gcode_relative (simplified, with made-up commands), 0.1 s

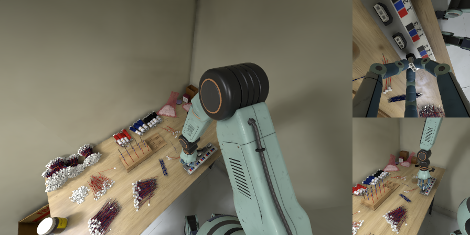R 339 120 51, -4 -6 -100, -93 36 2, 8, tips 0 -12 146, 12 6 147, -10 4 145. Base. Camera 50 206 796, 65 -3 -76, -5 -100 0

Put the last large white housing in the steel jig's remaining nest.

G91 G1 X-0.1 Y-0.1 Z-2.7 A0.0 B0.0 C0.0 S0.0
